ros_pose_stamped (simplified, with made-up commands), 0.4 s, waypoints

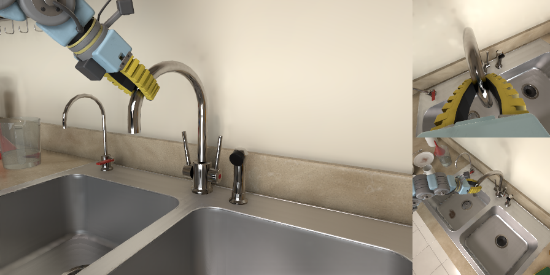R 675 -139 441, 76 -20 -62, -23 -97 3, 19. Camera 218 -515 475, 86 46 -20, 48 -88 2
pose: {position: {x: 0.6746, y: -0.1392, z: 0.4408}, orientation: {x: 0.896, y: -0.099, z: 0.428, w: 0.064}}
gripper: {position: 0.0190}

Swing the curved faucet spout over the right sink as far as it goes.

pose: {position: {x: 0.6754, y: -0.2069, z: 0.4414}, orientation: {x: 0.895, y: 0.048, z: 0.443, w: 0.035}}
gripper: {position: 0.0119}
